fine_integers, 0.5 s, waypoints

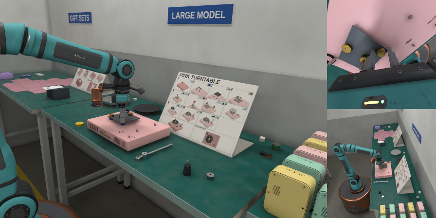R 423 273 81, 0 0 -100, 9 -100 0, 33. Base. Camera 579 -756 460, 2 95 -30, 100 -1 3
42347,27320,8096,-31359,-1347,40,3315,0,0,0

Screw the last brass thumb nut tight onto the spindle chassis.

42381,27346,8118,-31373,-1909,42,429,16,6,0
